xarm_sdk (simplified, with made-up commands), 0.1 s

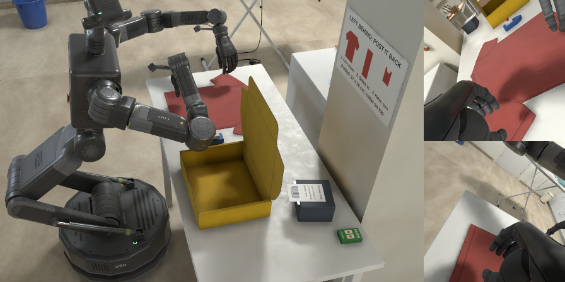R 351 58 67, 0 -1 -100, 21 98 -1, 31, tips 15 24 124, 21 70 125, 4 70 125, -12 71 122, -28 73 109. L 579 184 62, 0 -1 -100, -14 99 -1, 34, tips 15 -22 124, 21 -71 125, 4 -72 125, -12 -72 122, -27 -74 109. Base. Camera 94 -1519 1187, 19 73 -66, 97 -25 0
right.set_servo_cartesian([351.2, 57.7, 66.8, -179.7, -0.1, 167.8])
right.set_gripper_position(278)
right.move_thumb(14.8, 23.7, 124.1)
right.move_index(21.0, 69.9, 125.2)
right.move_middle(4.1, 70.3, 125.0)
right.move_ring(-12.4, 70.7, 121.7)
right.move_little(-27.7, 72.7, 109.2)
left.set_servo_cartesian([579.5, 184.2, 61.9, -179.6, -0.2, -171.8])
left.set_gripper_position(305)
left.move_thumb(14.6, -22.1, 124.5)
left.move_index(21.0, -71.5, 125.3)
left.move_middle(4.1, -71.7, 125.1)
left.move_ring(-12.4, -72.3, 121.7)
left.move_little(-27.5, -74.3, 109.3)
base.move(0.0, 0.0, 0.0)

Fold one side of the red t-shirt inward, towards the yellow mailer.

right.set_servo_cartesian([328.8, 102.5, 51.8, -179.8, -0.1, 177.4])
right.set_gripper_position(279)
right.move_thumb(15.0, 24.1, 124.2)
right.move_index(20.9, 70.4, 125.4)
right.move_middle(4.1, 69.8, 125.1)
right.move_ring(-12.5, 70.6, 121.8)
right.move_little(-27.7, 72.8, 109.2)
left.set_servo_cartesian([583.7, 190.6, 50.4, -180.0, -0.1, -177.9])
left.set_gripper_position(303)
left.move_thumb(15.1, -22.2, 124.3)
left.move_index(20.9, -71.9, 125.4)
left.move_middle(4.1, -71.1, 125.2)
left.move_little(-27.5, -73.9, 109.3)
base.move(-0.2, -0.1, 0.0)
